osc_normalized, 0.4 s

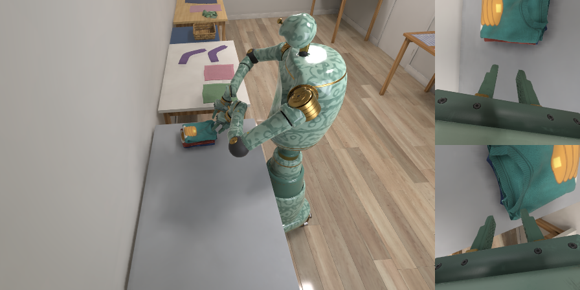R 451 -184 108, 42 11 -90, 87 24 43, 45. L 427 17 179, 59 -7 -81, -81 -14 -57, 32. Base. Camera 264 1103 1135, 11 -71 -70, -99 -12 -4

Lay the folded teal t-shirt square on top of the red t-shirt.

[0.006, 0.003, 0.217, 0.002, -0.004, 0.000, -0.24, 0.000, 0.000, 0.000, 0.000, 0.000, 0.000, 0.41, 0.000, 0.000, 0.000]
